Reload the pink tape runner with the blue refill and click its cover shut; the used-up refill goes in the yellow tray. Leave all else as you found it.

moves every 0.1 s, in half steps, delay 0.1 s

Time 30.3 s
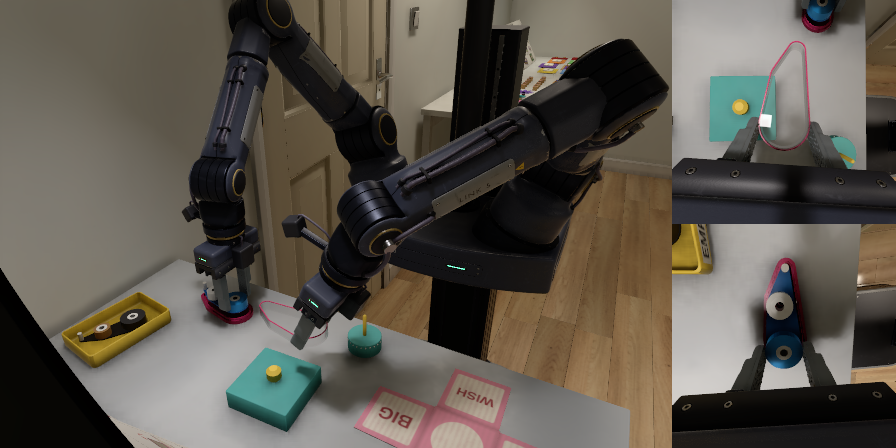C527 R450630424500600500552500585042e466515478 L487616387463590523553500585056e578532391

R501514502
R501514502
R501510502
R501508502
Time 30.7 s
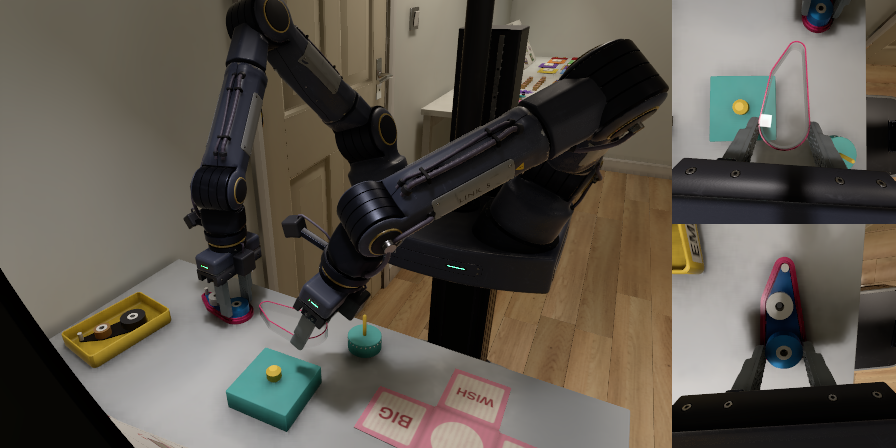C527 R450633424500600501552499585042e465517476 L487616387463590523553500585056e578532391

hold
hold
R503500501500500500516
hold
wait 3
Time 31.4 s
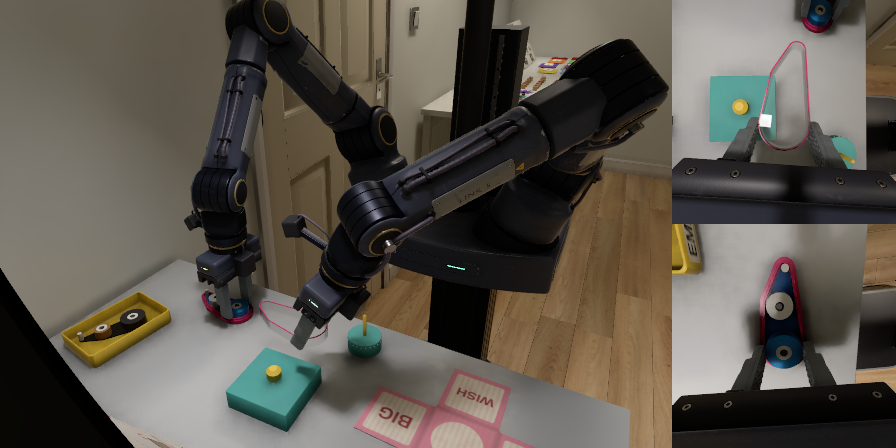C527 R450634424500600501552500585042e465517476 L487616387463590523553500585056e578532391

hold
R500494500 L499498504
R501474502 L487494519
R496452506496500495500 L470492537
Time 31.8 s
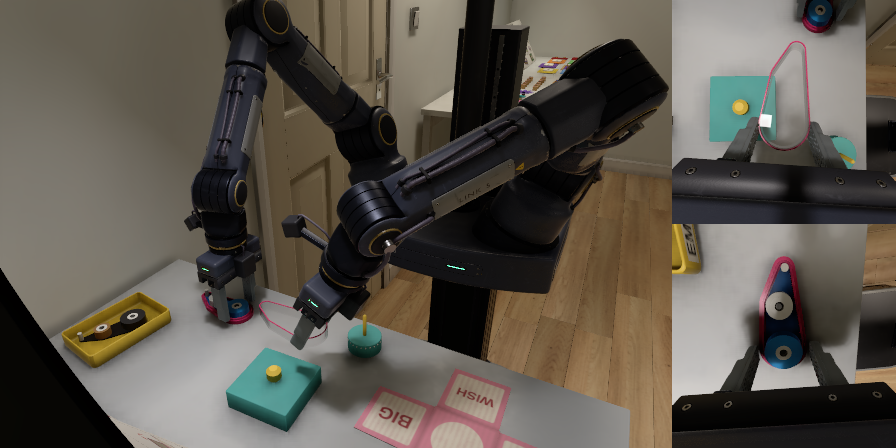C527 R450634424500600501552499585058e465517476 L487616387463590523553500585056e578532391

R480448515487500481500 L454494557499500498500
R464452524481500466500 L441500570
R460466526480500464500 L436506574
R468478519482500472500 L439514571
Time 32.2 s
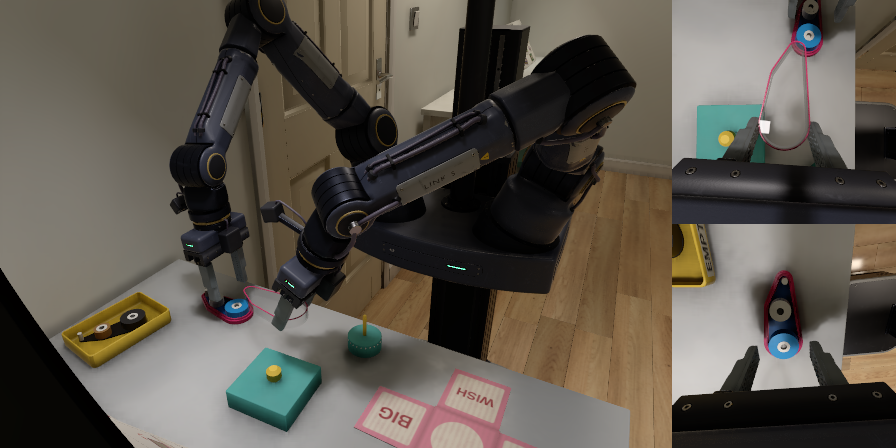C527 R446623427513599493552499585058e461515488 L477616398464590523553500585056e569531395

R482488510489500485500 L440524568499498498500
L439530564
R503498501 L436536561e431536527
L438538554e435542526
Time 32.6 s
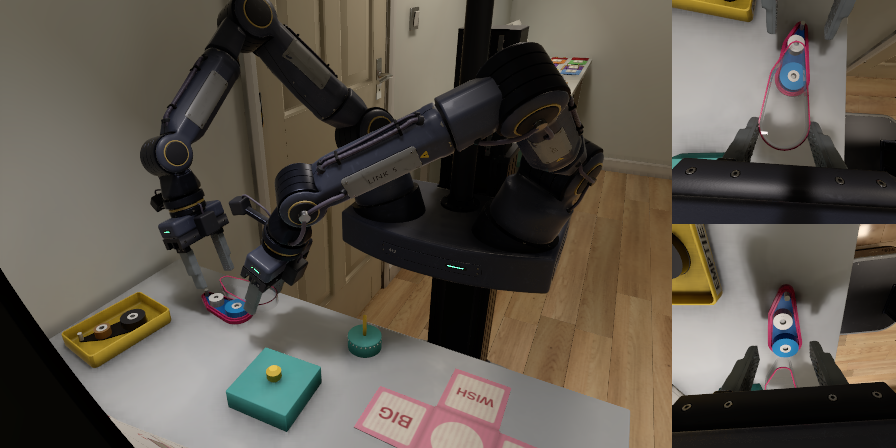C527 R441621430526595484552500586058e456517494 L463621414465591522552499585056e555534402

L447530545e445536526
L462518531498502501500e461528521
L480506517
L496500506
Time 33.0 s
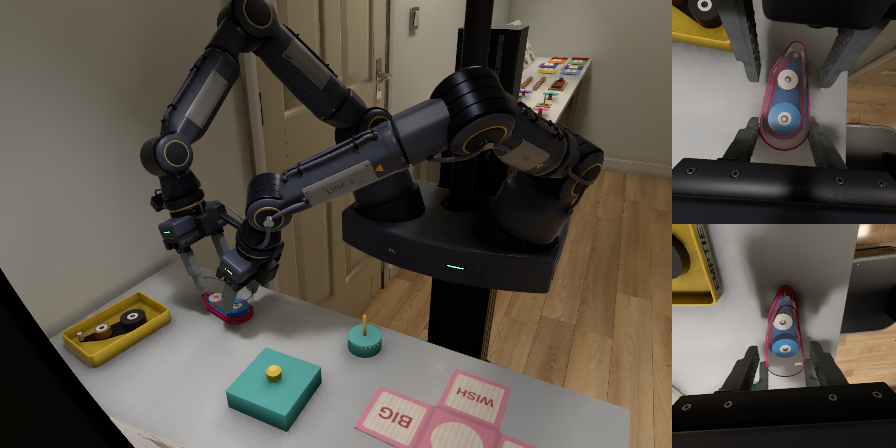C527 R441621430526595484552500586058e456517494 L451628423466591522553499585056e543542408

hold
hold
hold
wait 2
L504498499
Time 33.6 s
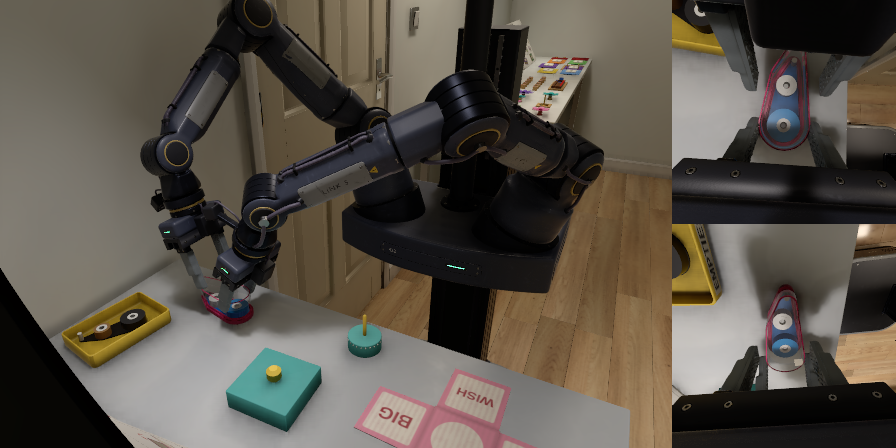C527 R441621430526595484552500586058e456517494 L450628424466591522553500585056e542542408

hold
hold
hold
R503498501500500500460 L503508501
R503500501500500500460 L503520501
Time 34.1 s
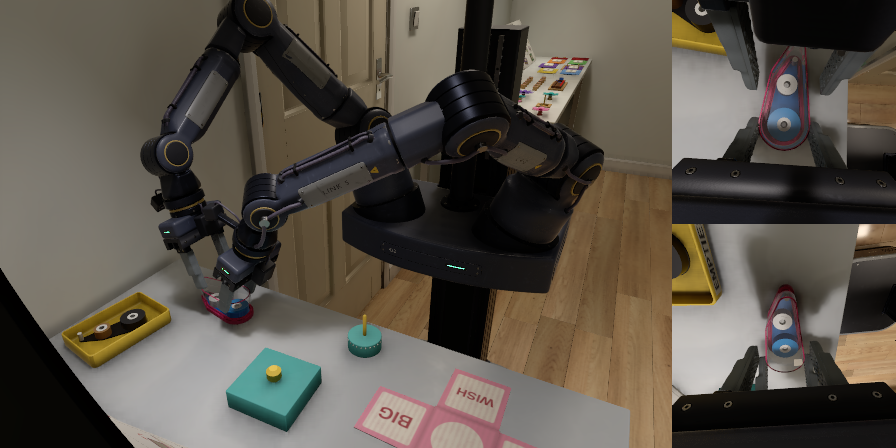C527 R441621430526595484552500586058e456517494 L450628424465591522553500585056e542542408

R504510499500502500460 L504520501
R504522499 L504510501
R504526501500500500470 L502504499501500504500
R504526501 L502504499502500506500
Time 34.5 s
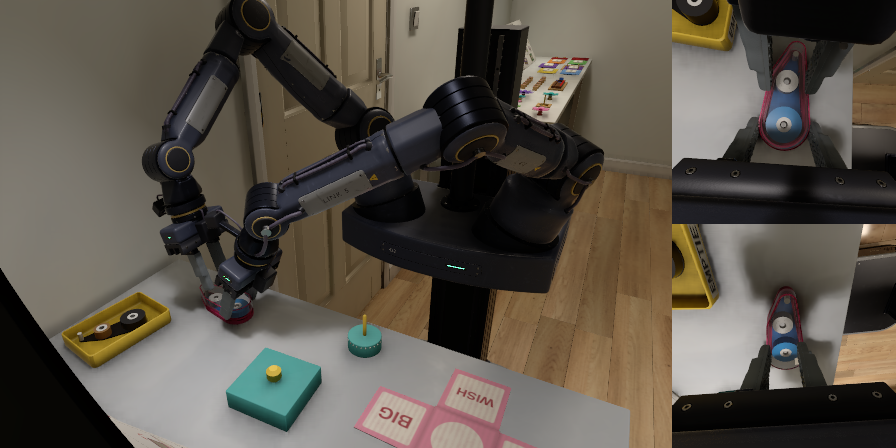C527 R441624430526595484553500585022e455518493 L451632424465591522553500585056e542544408

R504522501 L504504501502500508500
R503518501 L503504501504500507500
R503516501 L503504501
R501514502 L503506501
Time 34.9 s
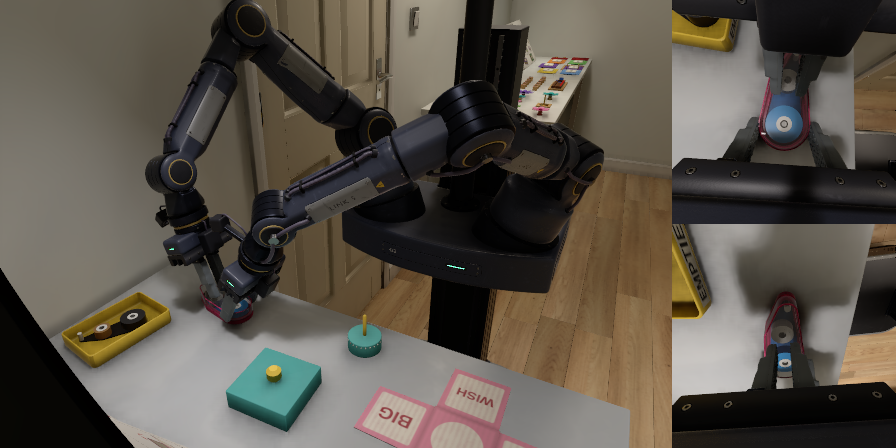C527 R442629430526595484552500585014e453521492 L451633424461589524553500585056e543545405

R501512502 L503508501
R501516502 L503510501
L503512501
hold
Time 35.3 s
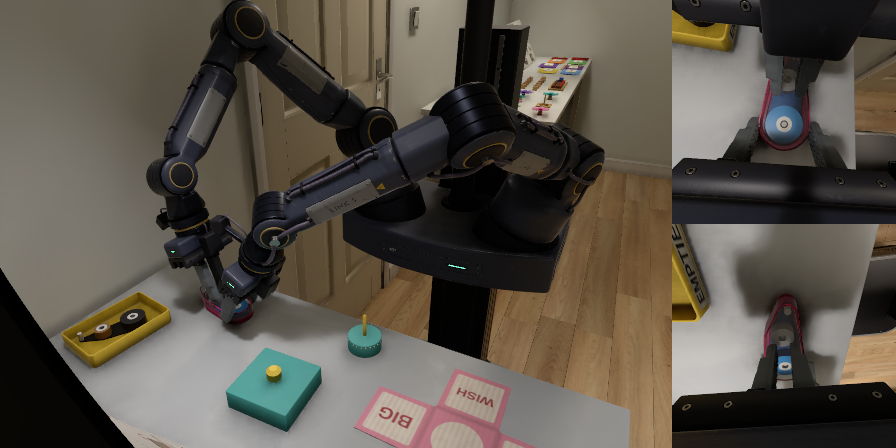C527 R442630430526595484552500585014e453522491 L451633424461589524553500585056e543546405

R503504501 L503506501
R503494501 L503502501
R503480501 L504498501
R502468499 L504496501
R503466501 L504492501
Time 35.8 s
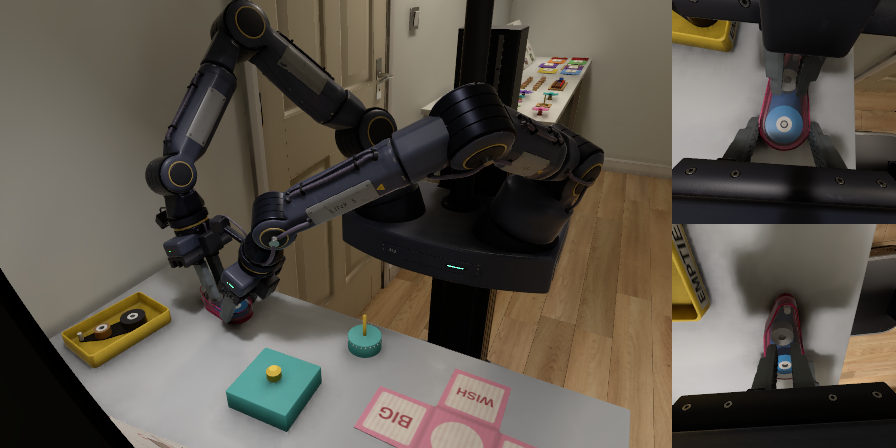C527 R442629430526595484552500585014e453521492 L451633424461589525553500585056e544545405

R503470501 L503490501
R503482501 L503492501
hold
hold
